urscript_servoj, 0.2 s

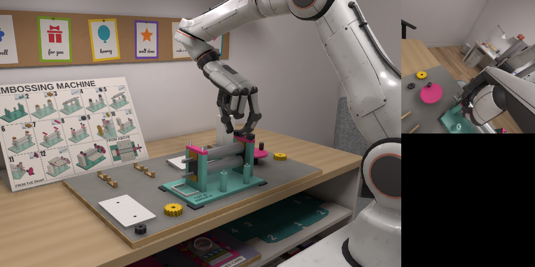R joints 1 29 78 -68 141 105, 546 -75 157, -2 -2 -100, -94 -33 3, 21, tips 18 46 176, 34 86 178, 9 90 177, -14 61 79, -32 59 72. Torso joints 476. Base. Camera -160 634 415, 75 -61 -27, -63 -78 2
servoj([0.0099, 0.5028, 1.3643, -1.1868, 2.4536, 1.8402])
rq_move(216)
set_thumb([0.018, 0.046, 0.176])
set_index([0.034, 0.086, 0.178])
set_middle([0.009, 0.090, 0.177])
set_ring([-0.014, 0.061, 0.079])
set_little([-0.032, 0.059, 0.072])
set_torso([0.476])
set_base([0.000, 0.000, 0.0000])

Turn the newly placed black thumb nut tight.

servoj([-0.0363, 0.4402, 1.4577, -1.1854, 2.3012, 1.7652])
rq_move(207)
set_thumb([0.020, 0.045, 0.176])
set_index([0.034, 0.087, 0.178])
set_middle([0.009, 0.093, 0.179])
set_ring([-0.014, 0.058, 0.087])
set_little([-0.030, 0.057, 0.079])
set_base([0.000, 0.000, 0.0001])
